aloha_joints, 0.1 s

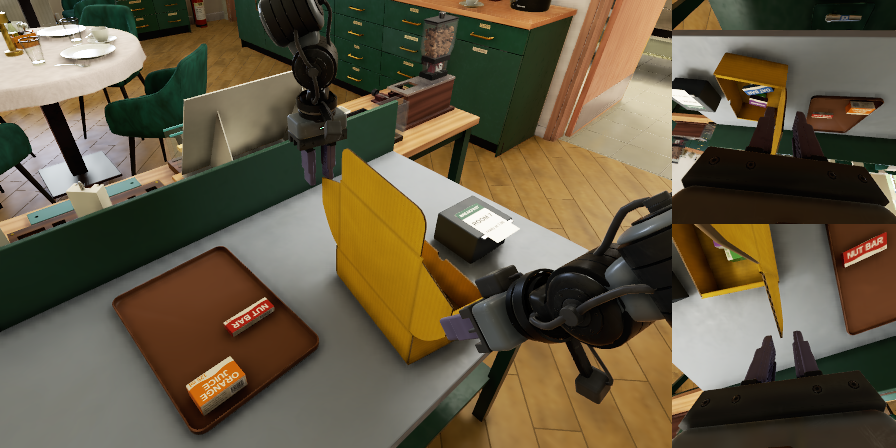R joints 61 20 -93 82 -73 -25 -121, 431 -78 206, 0 0 -100, 100 0 0, 27. L joints 26 50 -41 72 -71 5 -1, 430 317 202, 0 -57 -82, 100 0 0, 28. Torso joints 775. Base. Camera 735 526 628, -38 -68 -63, -87 49 0
[0.457, 0.877, -0.715, 1.252, -1.233, 0.079, -0.014, 0.29, 1.059, 0.346, -1.615, 1.430, -1.269, -0.438, -2.115, 0.29, 0.775, 0.000, 0.000, 0.000]

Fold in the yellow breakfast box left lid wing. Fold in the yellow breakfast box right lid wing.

[0.444, 0.863, -0.709, 1.296, -1.220, 0.050, 0.028, 0.26, 1.060, 0.302, -1.616, 1.400, -1.276, -0.440, -2.098, 0.25, 0.775, 0.000, 0.000, 0.000]
